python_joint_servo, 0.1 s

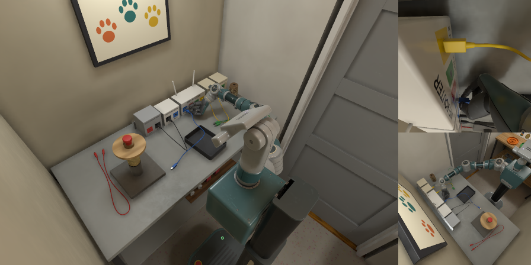R joints 70 52 -72 47 -54 69 -66, 690 -330 47, 59 80 -12, -22 2 -98, 0, tips 14 37 123, 16 58 125, 7 45 63, -10 43 56, -22 42 51. Torso joints 612. Base. Camera -103 376 961, 48 -49 -73, -70 -72 2
arm.servo_j([1.218, 0.911, -1.262, 0.829, -0.935, 1.210, -1.149])
arm.gripper.move(0.000)
arm.move_thumb(0.014, 0.037, 0.123)
arm.move_index(0.016, 0.058, 0.125)
arm.move_middle(0.007, 0.045, 0.063)
arm.move_ring(-0.010, 0.043, 0.056)
arm.move_little(-0.022, 0.042, 0.051)
torso.move(0.612)
base.move(0.000, 0.000, 0.000)

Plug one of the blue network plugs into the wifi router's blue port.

arm.servo_j([1.216, 1.011, -1.332, 1.040, -0.940, 0.994, -0.947])
arm.move_thumb(0.023, 0.074, 0.102)
arm.move_index(0.024, 0.022, 0.103)
arm.move_ring(-0.010, 0.044, 0.056)
arm.move_little(-0.021, 0.041, 0.051)
